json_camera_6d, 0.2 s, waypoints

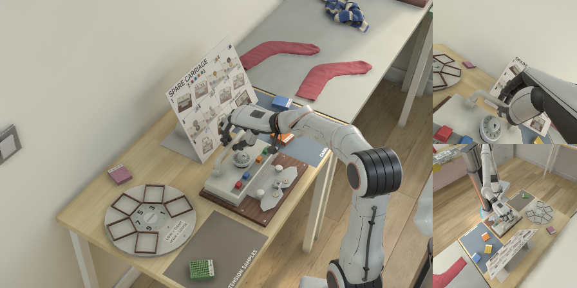R 50 -3 1816, -33 52 79, -77 -63 10, 12, tips 21 49 176, 34 82 178, 9 83 177, -14 60 80, -31 59 72. Base. Camera 1391, 1 -72 -70
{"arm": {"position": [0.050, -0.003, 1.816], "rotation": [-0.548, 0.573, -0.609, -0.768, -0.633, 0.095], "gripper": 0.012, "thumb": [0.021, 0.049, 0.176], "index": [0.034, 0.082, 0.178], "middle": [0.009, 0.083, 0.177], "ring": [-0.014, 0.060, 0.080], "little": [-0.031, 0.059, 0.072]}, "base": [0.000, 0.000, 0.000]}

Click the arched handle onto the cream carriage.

{"arm": {"position": [0.050, 0.006, 1.824], "rotation": [-0.548, 0.576, -0.607, -0.772, -0.628, 0.101], "gripper": 0.000, "thumb": [0.025, 0.075, 0.167], "index": [0.031, 0.067, 0.173], "middle": [0.008, 0.071, 0.172], "ring": [-0.014, 0.060, 0.079], "little": [-0.030, 0.059, 0.072]}, "base": [0.000, 0.000, 0.000]}
